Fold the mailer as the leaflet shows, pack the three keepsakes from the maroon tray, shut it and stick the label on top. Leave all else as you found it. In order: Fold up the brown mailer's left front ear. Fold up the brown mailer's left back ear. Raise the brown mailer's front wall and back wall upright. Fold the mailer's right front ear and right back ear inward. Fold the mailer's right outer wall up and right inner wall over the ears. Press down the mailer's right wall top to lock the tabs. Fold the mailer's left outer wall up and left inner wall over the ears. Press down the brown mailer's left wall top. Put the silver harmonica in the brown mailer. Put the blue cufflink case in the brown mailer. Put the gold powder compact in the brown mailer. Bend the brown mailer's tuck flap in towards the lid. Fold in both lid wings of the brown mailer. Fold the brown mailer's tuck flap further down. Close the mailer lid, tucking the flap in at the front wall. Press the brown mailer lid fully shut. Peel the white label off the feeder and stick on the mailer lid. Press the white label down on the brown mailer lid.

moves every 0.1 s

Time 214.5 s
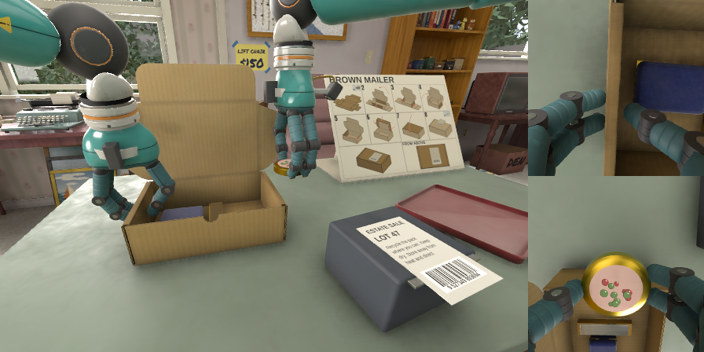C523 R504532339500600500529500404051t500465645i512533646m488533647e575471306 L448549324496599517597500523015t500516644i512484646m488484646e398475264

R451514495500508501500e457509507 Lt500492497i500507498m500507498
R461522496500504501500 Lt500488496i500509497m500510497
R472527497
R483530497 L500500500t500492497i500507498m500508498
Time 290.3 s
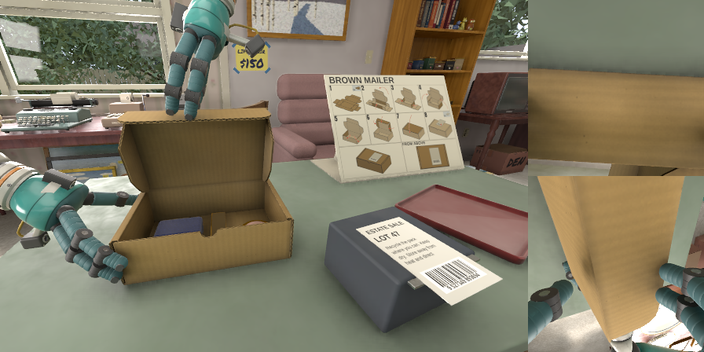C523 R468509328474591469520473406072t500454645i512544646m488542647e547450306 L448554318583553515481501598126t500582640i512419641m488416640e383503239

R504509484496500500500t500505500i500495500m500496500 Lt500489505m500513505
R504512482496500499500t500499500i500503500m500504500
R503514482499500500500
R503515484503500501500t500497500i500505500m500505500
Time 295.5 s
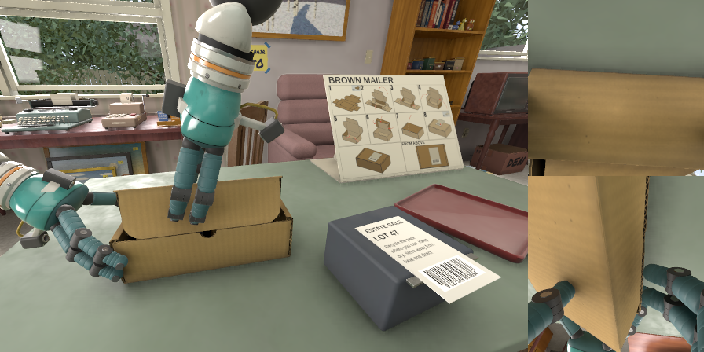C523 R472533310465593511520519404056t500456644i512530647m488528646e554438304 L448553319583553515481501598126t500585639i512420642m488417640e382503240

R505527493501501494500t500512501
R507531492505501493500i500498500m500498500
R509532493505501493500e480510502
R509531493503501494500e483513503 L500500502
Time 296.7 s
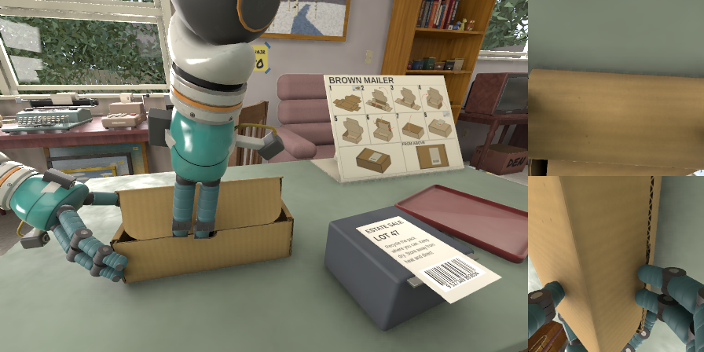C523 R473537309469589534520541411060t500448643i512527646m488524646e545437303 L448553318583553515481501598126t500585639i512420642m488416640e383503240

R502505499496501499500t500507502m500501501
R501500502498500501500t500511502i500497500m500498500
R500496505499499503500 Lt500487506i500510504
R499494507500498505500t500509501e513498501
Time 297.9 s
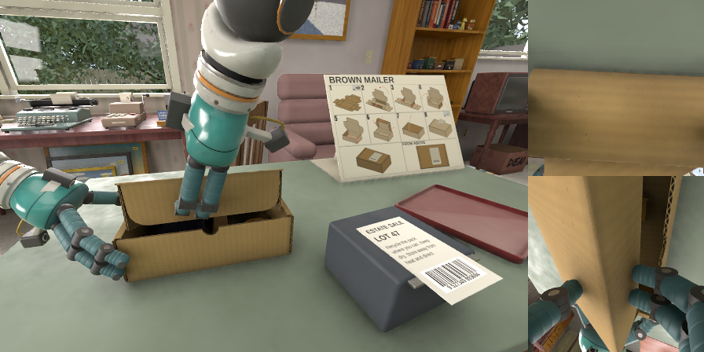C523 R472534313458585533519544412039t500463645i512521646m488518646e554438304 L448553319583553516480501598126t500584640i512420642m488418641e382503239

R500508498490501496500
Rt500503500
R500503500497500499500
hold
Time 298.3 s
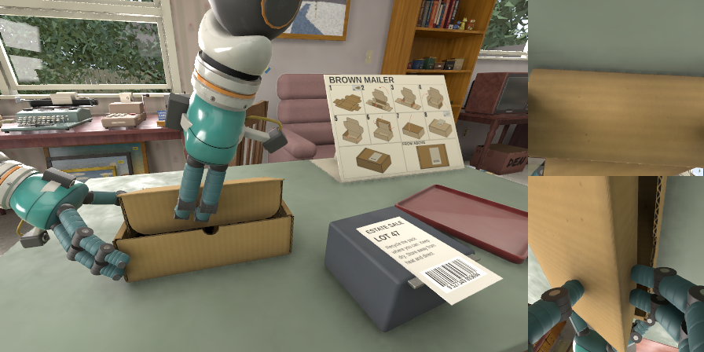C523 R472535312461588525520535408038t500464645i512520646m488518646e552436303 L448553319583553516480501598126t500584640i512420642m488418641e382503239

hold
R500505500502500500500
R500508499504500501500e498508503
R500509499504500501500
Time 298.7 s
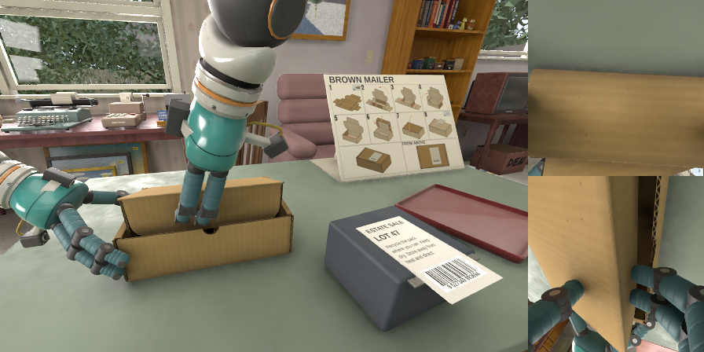C523 R472536312460587529519539410038t500464645i512520646m488518647e552437303 L448553319583553516480501598126t500584640i512420642m488418641e382502239

R500508499504500501500
Rm500494498
hold
hold
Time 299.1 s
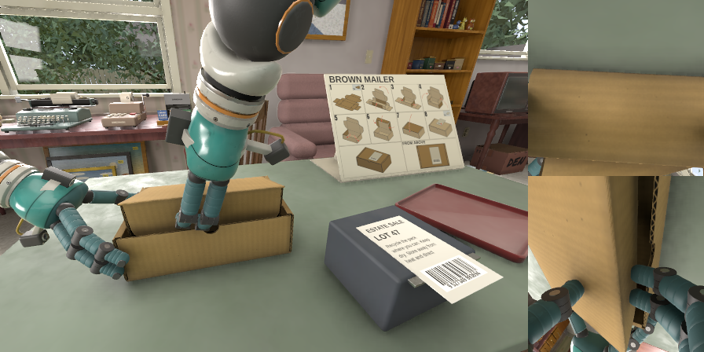C523 R472537311459586532519542411038t500464645i512520646m488518646e552440304 L448553319583553516480501598126t500584640i512420642m488418641e382502239

R501500501493500497500t500502500i500497499m500496498
R501498503486500495500t500501500i500499500m500499500
R499496504484500495500t500499500i500501500m500501500e492483493
R498496502486500495500e498498499 Lt500483508i500508504m500514507
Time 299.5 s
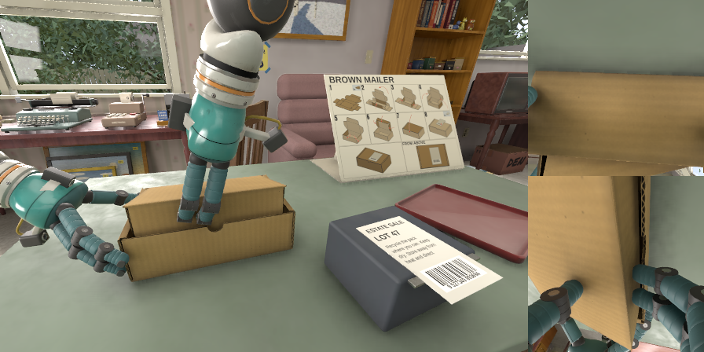C523 R473536312464592518521527406041t500463645i512521647m488521647e550434302 L448553319583553516480501598126t500582641i512426645m488418641e382502239

R499498500490500496500t500498500i500501499m500500499e501505502 Li500505503
R500501498493499496500t500499500m500498499 Lt500483507i500503502m500516507
R500502497495499496500t500496500i500505499m500504499 Lt500484506i500506502m500519507
R500504495496500497500i500511500m500508499 Lt500487504i500504501m500511504
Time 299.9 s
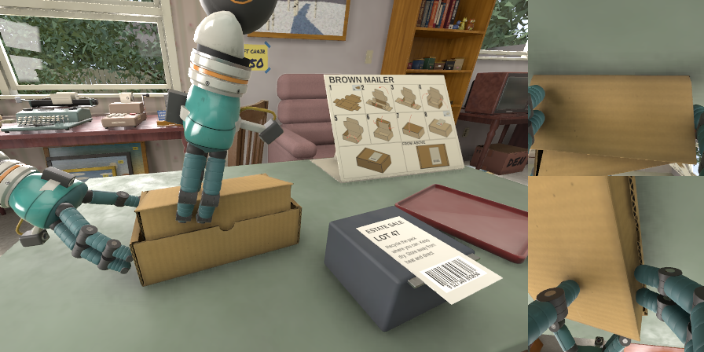C523 R473536311470595507523515404049t500459645i512525646m488525647e550436303 L448553319583553516481501598121t500569647i512433648m488431647e382502239

R501506496499500497500t500497500i500509500m500508499 Lt500492503i500503502m500505503
R503509496502500497500t500504501i500506501m500502500 Lt500495501i500501501m500503502
R503512497506500497500t500505501m500501500 Lt500500499i500499500m500501500
R503513497509501499500t500505501 Lt500504498i500493497m500493497
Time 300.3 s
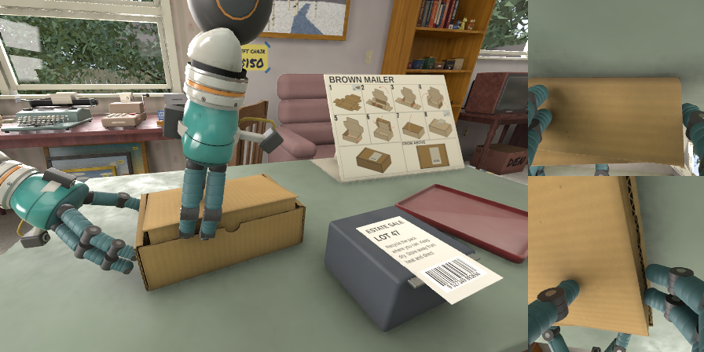C523 R474540310473595514523520405055t500460645i512533647m488531646e546435302 L448553318583553515481501598114t500564648i512433649m488434649e382503239

R503512497510501500500t500505500 Lt500515495i500489496m500489496
R503510499509500500500t500505500i500499500m500500501e489500498 Lt500513496
R502508500505500500500m500500501e494502500
Re498503501 Lm500498499
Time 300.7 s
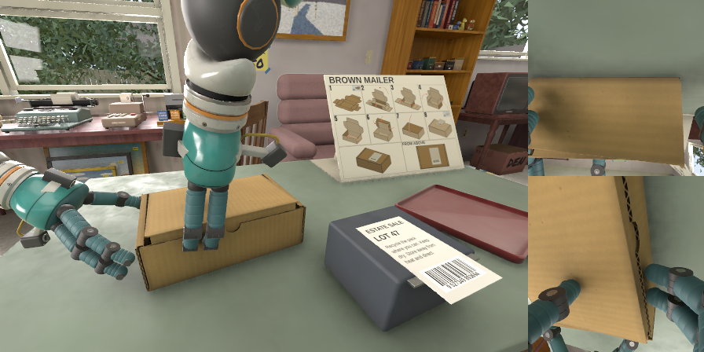C523 R474542310472593525523531408056t500460645i512533647m488534647e541433301 L448553318583553515481501598126t500578644i512424645m488424645e382502239

R500500501500500500500t500505500m500499500
hold
Rt500501500
Rt500503499i500497499m500496499
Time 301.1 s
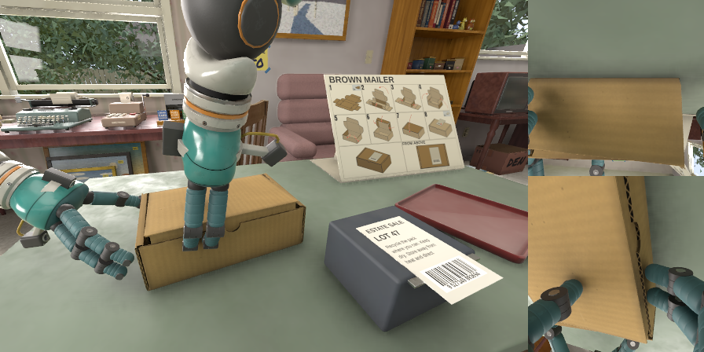C523 R474541310472593525523532408054t500462646i512532647m488534647e541433301 L448553319583553516481501598126t500578643i512423645m488423645e382503239

hold
R500501500
R500503500t500503500
R500505500i500501500m500499500 L500500500
R500507500t500502500i500503500m500501500
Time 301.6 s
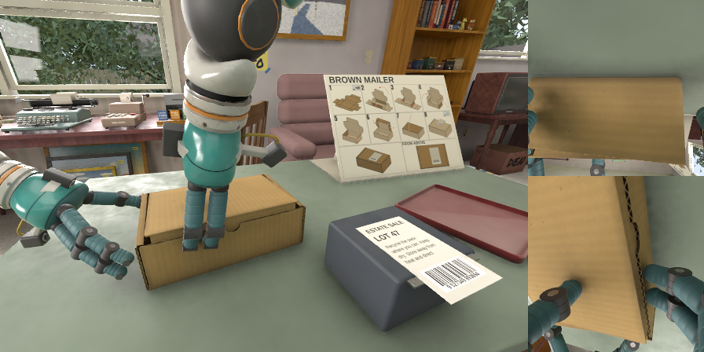C523 R474542310472593525523532408054t500462645i512531646m488534647e541434301 L448553319583553516481501598126t500578643i512423645m488423645e382503239

R500509500
R500510499t500503501m500501500
R501509499t500501501
Rt500505500i500498500m500497499
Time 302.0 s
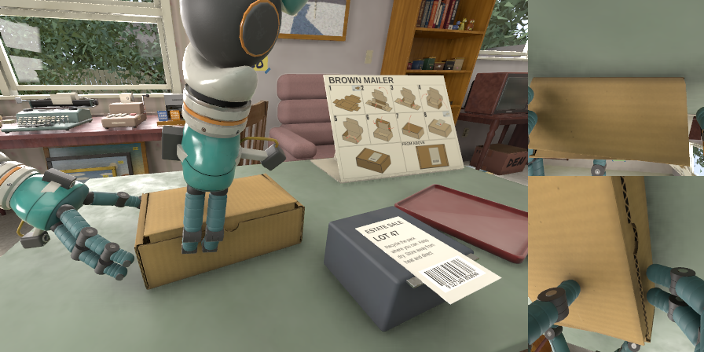C523 R474542310471592527523533409057t500460645i512534646m488535647e541435301 L448553319583553516481501598126t500578643i512423645m488423645e382503239

Rt500511499i500494499m500493499
Rt500516498i500490498m500490498 Lt500497501i500502501
R502504499t500513499i500494499m500493499 L498500500t500494502i500506501m500504502
R503497499t500508500i500501501m500499500e500493497 L497499500t500493502
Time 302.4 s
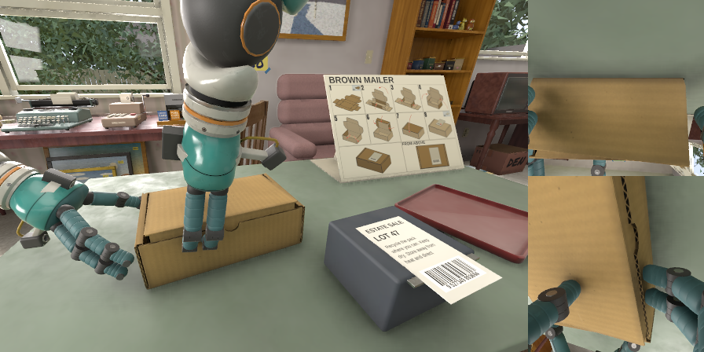C523 R474542310471592527523533409053t500461645i512530645m488532646e542435301 L448553318583553516481501598126t500576644i512426646m488424645e382503239

R506488501496500499500t500501500i500507501m500505500e506486495 L495499499t500494501i500505500
R509479504496499501500t500499501i500506501m500504501e515480494 L494499498t500495500i500505500m500506500
R515476511496497503500t500494501i500508501m500507501e533486498 L494500497t500496500i500505500m500505500
R523480518494495504500t500498500i500502500m500502500e549499503 L494500496t500497500i500505500m500504500
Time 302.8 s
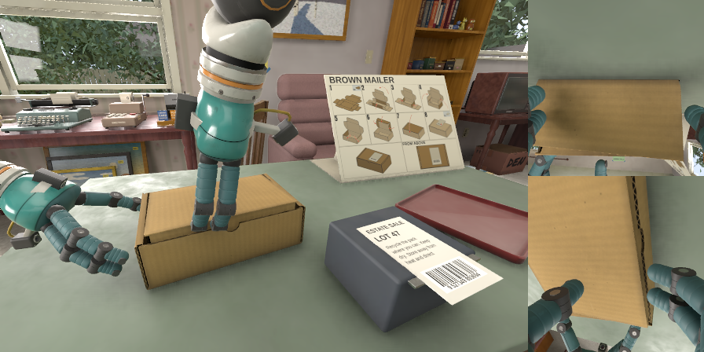C523 R477536311470593522524530408054t500463645i512535647m488535647e550429299 L446553318583553516481501598121t500569645i512432646m488430647e381502238

R528489523492493505500t500496500i500504500m500504500e559515506 L494500497t500497500i500504500m500505500
R530497526491491507500e566536508 L494500498t500497500
R532501529490490508500t500497500i500503500m500503500e568550505 L494500498i500504500m500504500
R535503532489489508500i500502500m500502500e558553500 L494499497t500497500m500504500
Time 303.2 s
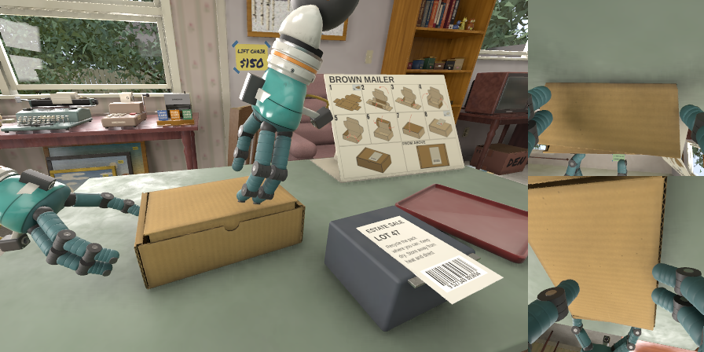C523 R491531323459591505533520408063t500459646i512539647m488539647e577442302 L443553316583553515481501598110t500565646i512438646m488437647e380502236

R536503532489489509500e542546496 L494498497t500497500i500505500m500504500
R536508530488489510500 L496502496500499500500t500497500m500504500
R533510528489490512500 L497501497501498501500t500497500i500505500m500504500
R529518522491492513500 L500503496502497502500t500497500m500504500
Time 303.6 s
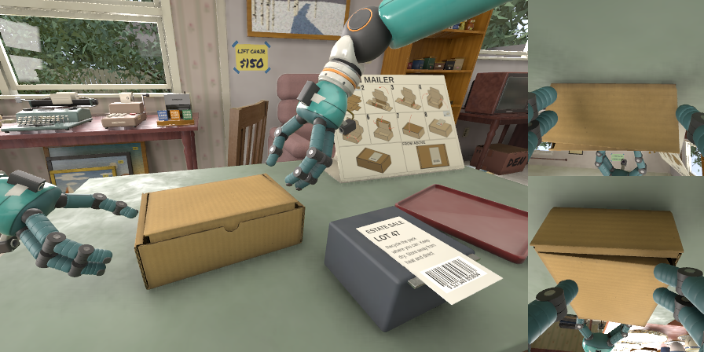C523 R506534336447583482545510411065t500458645i512540647m488540647e591461301 L441553315583554517479500598102t500561646i512443646m488441647e378501234

R523524517492495512500 L503503496503496502500t500497500i500505500m500504500
R514529510495497510500 L505503495503495502500t500497500m500504500
R506529504497499507500 L506503495504495502500t500497500i500504500m500504500
R500524499498500504500 L507503496504495502500t500497500m500504500
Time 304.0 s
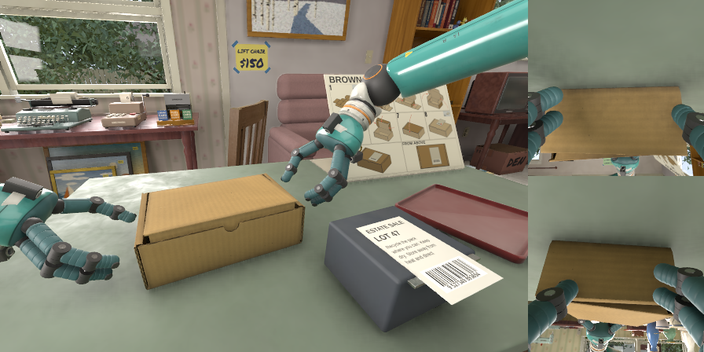C523 R513545341436571472548509413065t500458645i512540647m488540647e590475301 L443554313579555526473495596093t500557646i512448646m488446647e375501229

R496518498 L507503497503496502500t500496500
R493512497 L508502499502497501500t500496500
R492508497 L508502500501498500500i500503500m500503500
R492504496 L507501502501499500500t500501500i500500501m500501500
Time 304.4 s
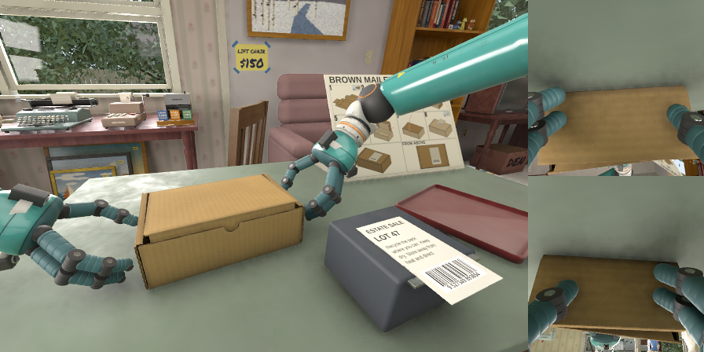C523 R510551340435570471548509413065t500458645i512540647m488540647e588480301 L446555313577556532468491594087t500553646i512450646m488449647e375501227

R494501497 L507501502t500499500i500499500
R496500498 L505500502i500499500
R496500498 L504500501
R495500498 L505500501
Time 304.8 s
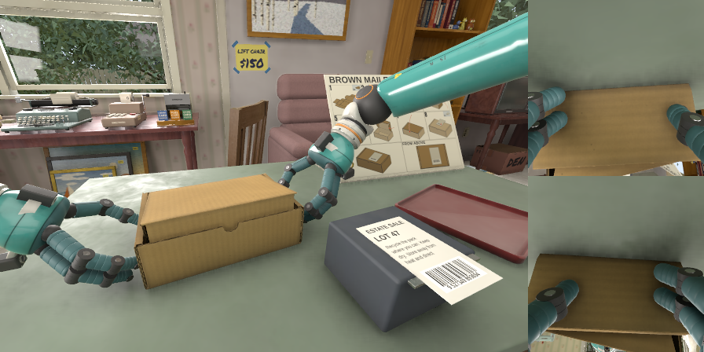C523 R509551339435571472548509413065t500459645i512540647m488541647e588480301 L448555313576556533467490594087t500553645i512449647m488449647e375501228

R494500498 Lt500498500
R494500497 L505500501
R494500497
hold
Rt500498500
R494498497 Lt500498500
R493491497m500498501
R492484497t500497501m500498500
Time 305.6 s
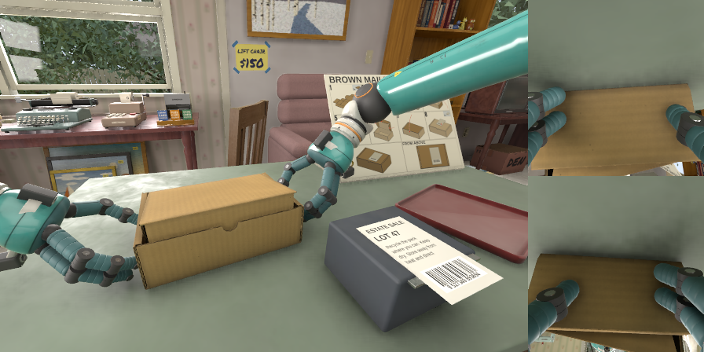C523 R508550339435571472548509413064t500459645i512540647m488542646e588479301 L447555314576556533467490594087t500552645i512449647m488448646e375501228

R491478497
R490475496 Lt500498501
R489473496e500482501 L507500500
R487472495
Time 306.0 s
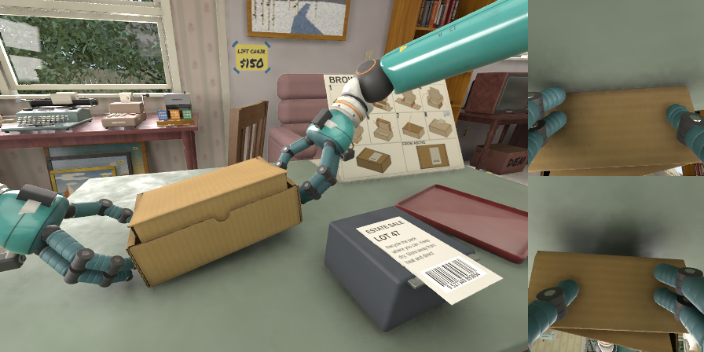C523 R507539339435571472548509413065t500459646i512540647m488541646e590472301 L447555314576556533466490594087t500553645i512449647m488449647e375501228

R486473495m500498501 Lm500501500
R486475495
R486478495t500497500 L507499501500502500500
R487480495
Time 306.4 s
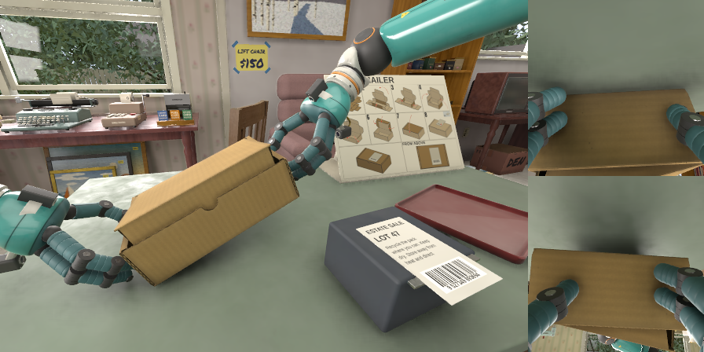C523 R503528337435571472548509413065t500459646i512540647m488541647e590466301 L447556314576557533466491594087t500553646i512450646m488449646e375500228

R488484495 Lt500497500i500499500
R488486496t500497500m500497500 Lt500496500
R489488496
R490489496 Li500499501
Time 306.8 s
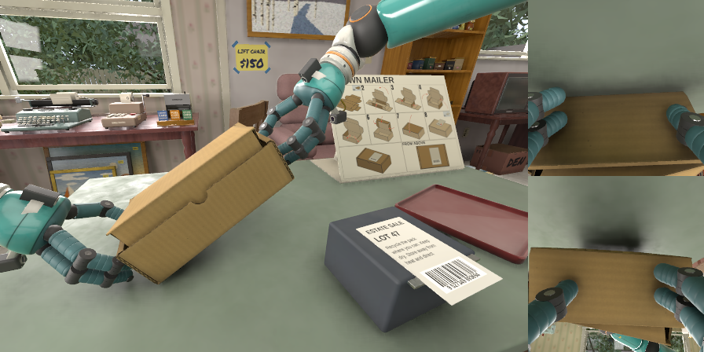C523 R500521336435571471548509413066t500458645i512540647m488541647e589463301 L447556314576557532466492594086t500553645i512449646m488449646e375500229

R491492496 Li500499501
R492494497 Lm500500501
hold
hold
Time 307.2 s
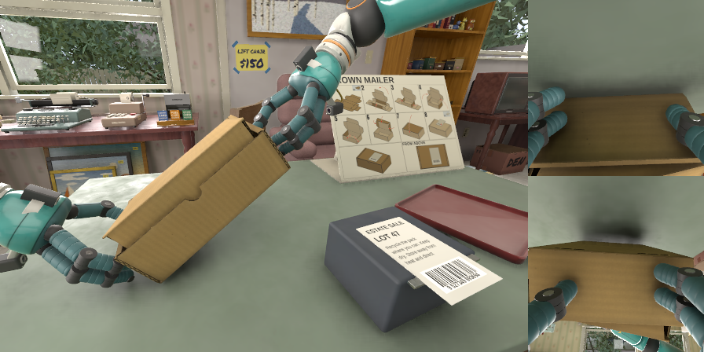C523 R498518335435570471548509413066t500458645i512540647m488541646e589462302 L448556314576557532466493594086t500552645i512449647m488449647e375500229

hold
R498504500t500498501
R501509501 Lm500500499
R504516501m500496501
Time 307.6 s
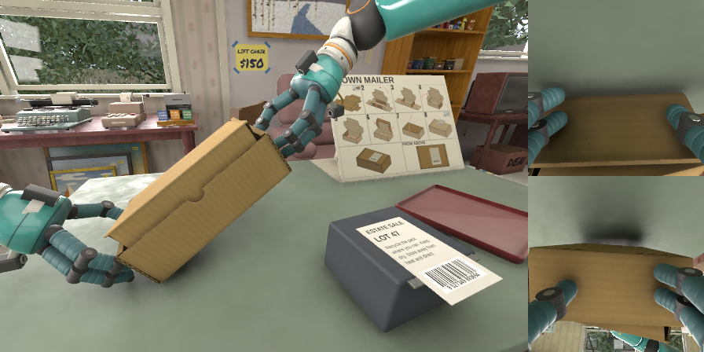C523 R499520336435570471548509413066t500458646i512540647m488541646e589462302 L448556314576557532466493594086t500552645i512449647m488449647e375500229

R507522502
R507525502t500499500 Lt500496501
R506528502m500496500
R506531501
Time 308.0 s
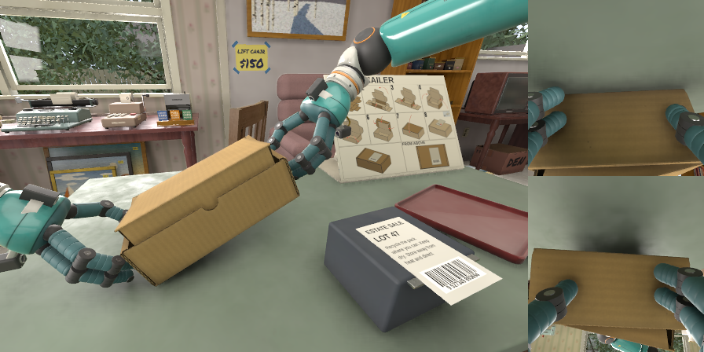C523 R504531338435571472548509413066t500458646i512540647m488541647e590467301 L447556314576557533466492594087t500552646i512448647m488449646e375500229

R505533500
R502532500 Lt500496500
R500529499m500496500e494513502 Li500501500
R498526498 Lm500501501
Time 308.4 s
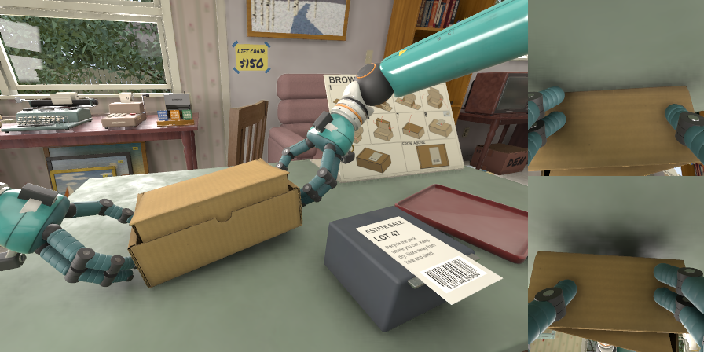C523 R508543339435571472548509413066t500457646i512540647m488541647e590474301 L447555314576556533466491594086t500552646i512448647m488448646e375500228

R497522498t500501500
R496517498 Lm500502501
R495511497
R494507497m500495500 L505501501t500498501
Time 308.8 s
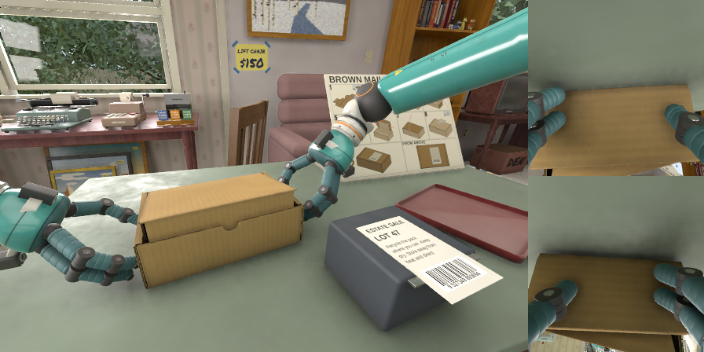C523 R509550339435571472548509413066t500457645i512540647m488541647e588478301 L447555314576556533467491594086t500551645i512449647m488448646e375500229

R492503499500500501500 L503501503m500503501
R490501501500501501500 L501501507500503500500
R488500504500503500500 L498501513500504500500t500499500
R486500506500504500500t500501500 L495501518500505499500
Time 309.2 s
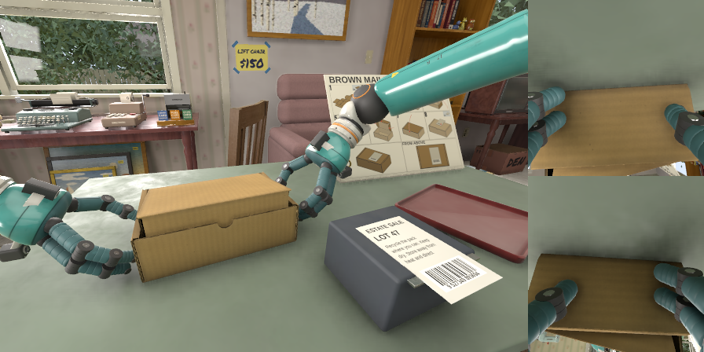C523 R507551341435571475545509411066t500458645i512540647m488541646e587479302 L445555318577556530470490595086t500551646i512449647m488448647e376501231

R485500508499504501500 L493501521500506499500m500503501
R485501508499504501500 L492501522500506500500
R485501507500504500500 L493501521500506500500m500503500
R486501506500504500500 L495500518500505500500t500499500
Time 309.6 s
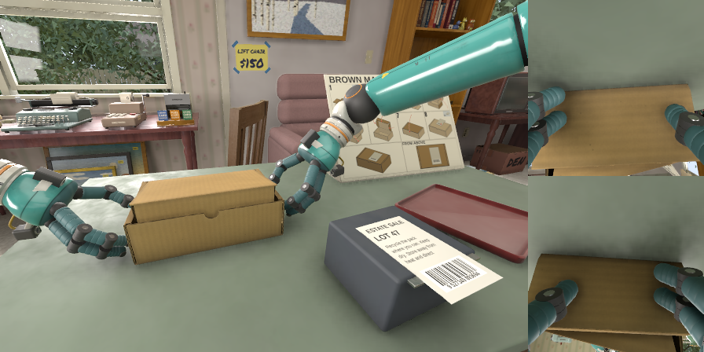C523 R503551345433571478539509408065t500458645i512540647m488541647e584480303 L440555325579556525476490597086t500551646i512449647m488449647e382502239

R488501504500503500500 L498500513500504500500
R491501502 L501500508m500503500
L504500504
L505500502
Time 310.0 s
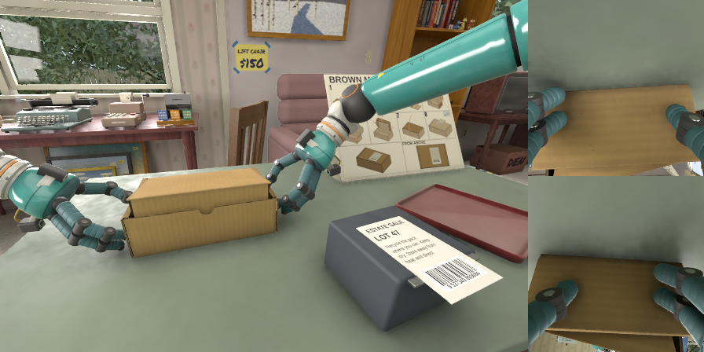C523 R501551347432571481537509407065t500458645i512540647m488540646e583480303 L438555329579556523479490597086t500552645i512449647m488449646e386502244

hold
hold
R498497499t500501501 L502498500
R501493500499500501500 L498495499
R505483501 L494487498
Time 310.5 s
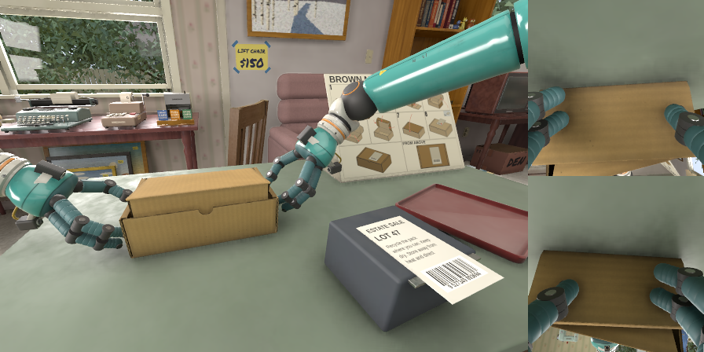C523 R502548347432570480536509407063t500459646i512540647m488537647e583479303 L437553329580556522480490597084t500551646i512449647m488451647e385502243

R510475501500501500500 L491480497500501500500t500499500i500502500
R513469498498503498500t500506499i500495500m500496500 L492473497502501504500t500496500m500503500
R516469493496505497500t500503499i500497500m500499500 L498468498504501509500t500499500m500501500
R521473487493509496500t500506499i500495500m500495500 L506466501507501516500t500497500i500502500m500503500
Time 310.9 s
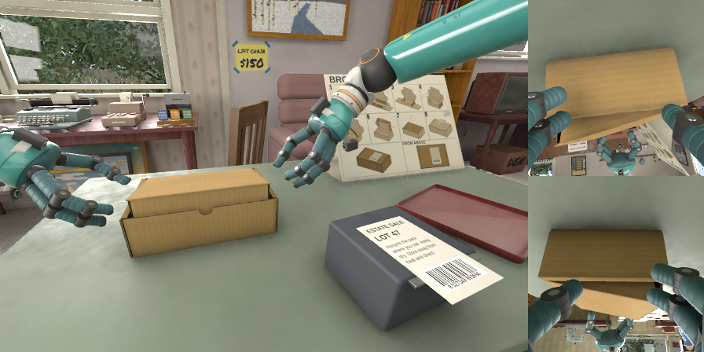C523 R507537345433571481532506405057t500462645i512537647m488535647e590470301 L435543328576561523481486597080t500549646i512450647m488453647e380494241

R526480482490512495500t500513497i500489498m500488498 L514466503510502522500t500491500i500507500m500507500
R529486478487514494500t500502500i500498500m500499500e527475483 L521469504513503528500t500499500i500501500m500501500
R531489475486516493500t500509499i500492499m500493499 L526471504515503533500t500494500i500506500m500506500
R532491473486517492500t500499502i500499501m500502501 L528473504516502533500t500502500i500501500m500498500
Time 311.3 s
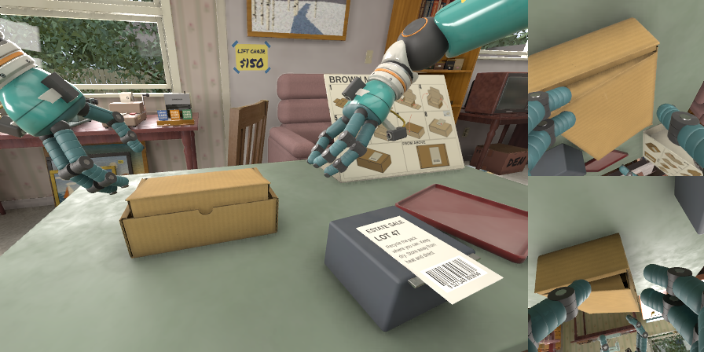C523 R521529334436575483507483402040t500471644i512530646m488528646e603459294 L444528329542583537499460591070t500543646i512455647m488458647e377476244

R533491473486517492500t500502501i500497500m500499500 L529475505515502531500t500497500i500505500m500504500
R532491473486516493500t500501500m500499500 L531483505512502525500t500502500i500501500m500499500
R531491474486516493500t500508498i500494499m500494499 L533491505509501519500t500501500
R531491473485517492500t500502500i500499500m500499500 L535499504505500511500t500501500
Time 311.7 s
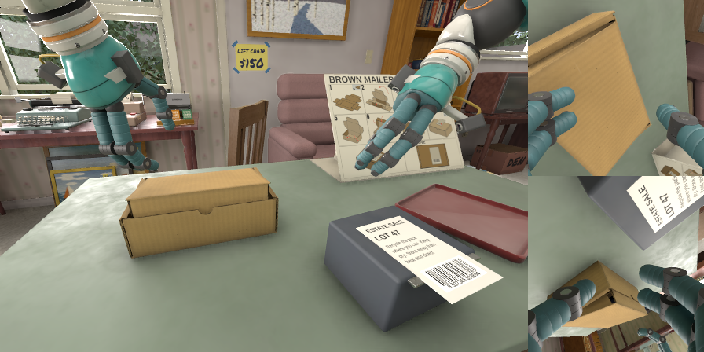C523 R536526323440578483479464409033t500475644i512526646m488525646e615452282 L458522332514585551517447583070t500544646i512457647m488458647e387466256

R532491473485517492500t500509498i500493499m500493499 L535505503502500505500
R532491474486517492500t500501501i500498501m500498501 L529511502501500502500
R531491474486516493500t500501501i500496501m500497501 L522513502
R530491474486516493500t500500501i500499500m500499500 L513514501
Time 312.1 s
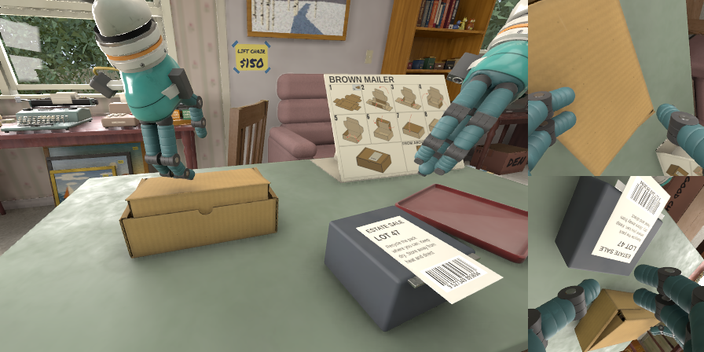C523 R548522312444580481456451425028t500478645i512524647m488523646e624447268 L468526332511585552519447583070t500544646i512457647m488457647e397469264

R529492476487515493500t500510497i500492498m500492498 L506515500
R524493480489513494500t500503499i500497499m500497499 L502516499e503506501
R518495485491510495500t500507498i500494499m500494499 L501515500
R510497491495505497500t500495502i500502501m500503501 L500514500
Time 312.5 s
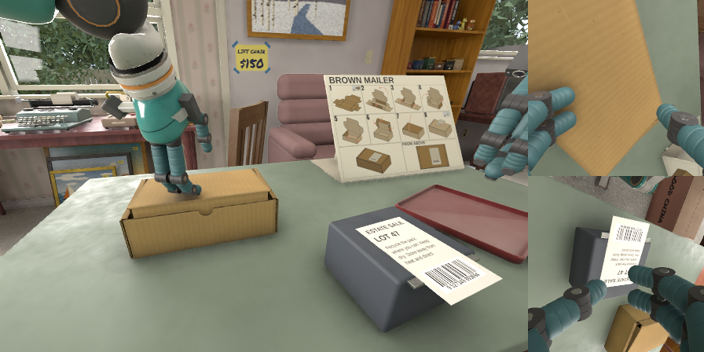C523 R560520303447582478437445446016t500484643i512518645m488517645e629446257 L470533332511585552519447583070t500544646i512457647m488457647e399472265

R504500497498501499500 L500515500
Rt500494502 L500513500
R499500501 L500510500
hold
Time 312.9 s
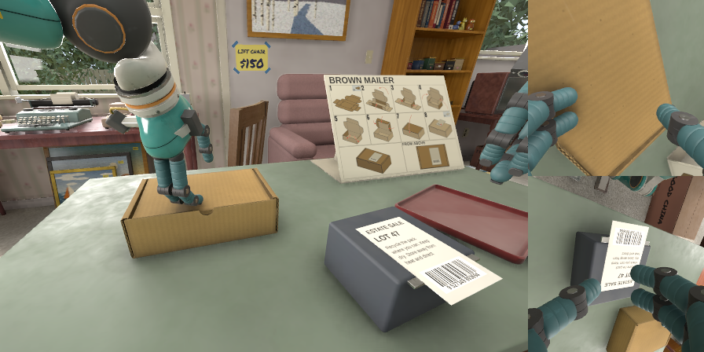C523 R560520302447582478436444446025t500478645i512520646m488520646e629446257 L470537332511585552519447583068t500544646i512460646m488459646e400475265

Li500497500
Li500496500m500496500
Li500495500
Lm500495501
Li500494501m500494501
R502502498498503503500 L499502501i500493501
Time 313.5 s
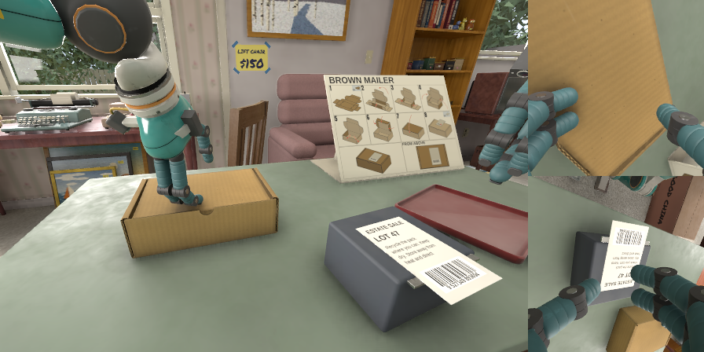C523 R560520302447582478437444447025t500478646i512520646m488521646e629446257 L470537332512585551519447583068t500544646i512460646m488459646e400475265

R506505494495507507500 L499498501m500494501
R509508489492511512500 L497491501i500493501m500494501
R511511485490514516500 L494483501i500494500m500495500
R513512483489516517500 L490477503i500500499m500500499
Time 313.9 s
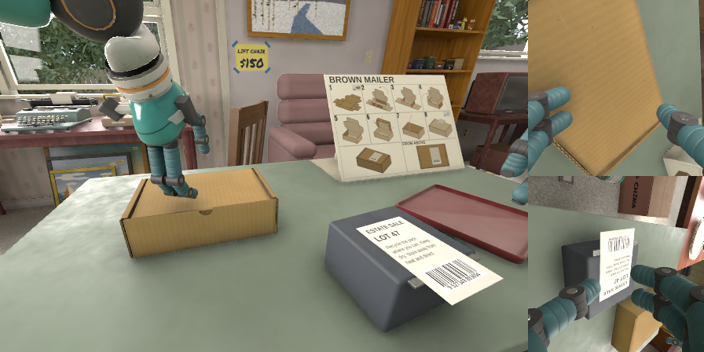C523 R564523297428566479442426467026t500478646i512521646m488521646e631446251 L468532333512585552519447583074t500544646i512453647m488454647e398473265

R514513482488517518500 L484475505i500503500m500503500
R511515481489518519500 L476474508m500503500
R508517481491519519500 L469474512i500503500e485482489
R502519482493520518500 L466478514e486484489
